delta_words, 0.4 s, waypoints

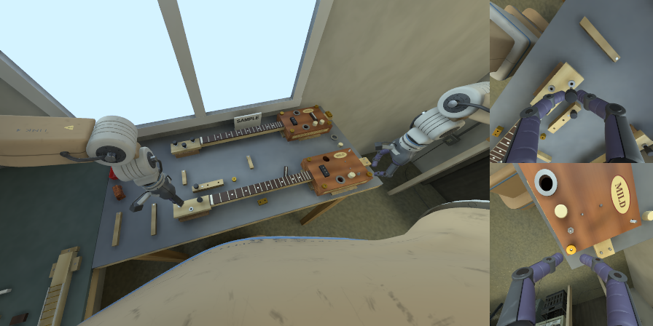R 506 542 319, 0 100 0, 21 0 98, 25, tips 0 -21 146, 0 21 146. L -244 544 195, 0 100 0, -87 0 50, 14, tips 0 15 146, 0 -15 146. Base. Head -14 57. Camera 646, 0 84 54, 100 0 0

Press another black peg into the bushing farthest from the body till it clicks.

R right 0 open 1t500500500i500500500 L left 1 down 8 tipaway 0 close 13t500488495i500519491 B500500500 E500500
